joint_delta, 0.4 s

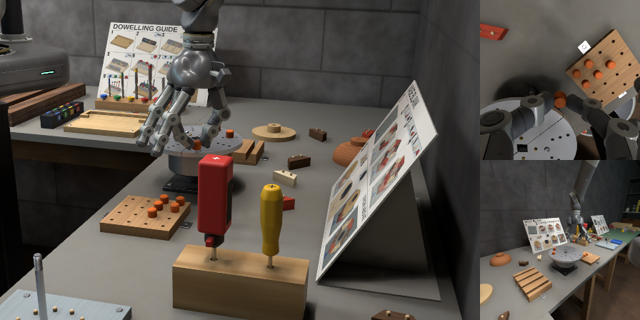R joints -54 37 -42 111 19 53 90, 536 171 155, 0 -2 -100, -35 -94 2, 13, tips 0 -19 176, 30 100 174, 0 17 178, -30 104 172. Torso joints 785. Camera 1241 -630 478, -57 76 -33, 80 61 3

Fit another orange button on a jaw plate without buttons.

R416524499438470560593487t500509497i500495502m500486495r500492504
